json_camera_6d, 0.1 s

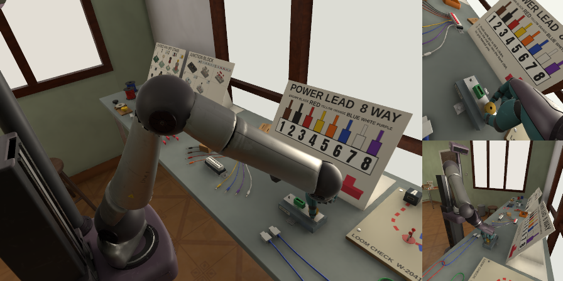R 288 192 750, 11 84 54, 44 -53 73, 12, tips 15 27 124, 15 63 125, 7 45 63, -10 43 56, -22 42 51. Base. Camera 650, -12 -84 -53
{"arm": {"position": [0.288, 0.192, 0.750], "rotation": [-0.892, -0.151, 0.425, 0.436, -0.527, 0.729], "gripper": 0.012, "thumb": [0.015, 0.027, 0.124], "index": [0.015, 0.063, 0.125], "middle": [0.007, 0.045, 0.063], "ring": [-0.010, 0.043, 0.056], "little": [-0.022, 0.042, 0.051]}, "base": [0.000, 0.000, 0.000]}

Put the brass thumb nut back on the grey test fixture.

{"arm": {"position": [0.287, 0.193, 0.749], "rotation": [-0.525, -0.400, 0.752, 0.842, -0.373, 0.390], "gripper": 0.000, "thumb": [0.016, 0.041, 0.121], "index": [0.017, 0.050, 0.122], "middle": [0.007, 0.045, 0.063], "ring": [-0.011, 0.042, 0.056], "little": [-0.022, 0.042, 0.051]}, "base": [0.000, 0.000, 0.000]}
